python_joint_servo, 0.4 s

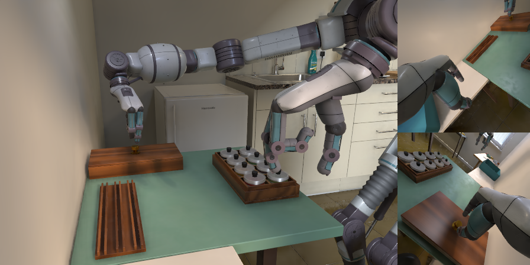R joints 101 26 -68 42 107 -87 -89, 896 -206 889, 1 1 -100, -20 98 1, 20, tips 21 30 153, 22 86 155, 9 55 93. L joints 59 76 -27 115 75 -64 12, 662 420 1003, 0 0 -100, -94 34 0, 36, tips 21 -19 153, 21 -97 155, 9 -55 92. Torso joints 442. Base. Camera 940 857 1196, -23 -93 -28, -97 25 -1
right.servo_j([1.756, 0.451, -1.186, 0.738, 1.866, -1.525, -1.559])
right.gripper.move(0.020)
right.move_thumb(0.021, 0.030, 0.153)
right.move_index(0.022, 0.086, 0.155)
right.move_middle(0.009, 0.055, 0.093)
left.servo_j([1.037, 1.331, -0.475, 2.003, 1.300, -1.113, 0.208])
left.gripper.move(0.036)
left.move_thumb(0.021, -0.019, 0.153)
left.move_index(0.021, -0.097, 0.155)
left.move_middle(0.009, -0.055, 0.092)
torso.move(0.442)
base.move(0.000, 0.000, 0.000)

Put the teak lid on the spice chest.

right.servo_j([1.756, 0.447, -1.191, 0.733, 1.852, -1.520, -1.560])
right.gripper.move(0.021)
right.move_thumb(0.021, 0.029, 0.153)
right.move_index(0.022, 0.086, 0.154)
right.move_middle(0.009, 0.055, 0.092)
left.servo_j([1.036, 1.331, -0.475, 2.003, 1.301, -1.111, 0.208])
left.move_index(0.021, -0.097, 0.154)
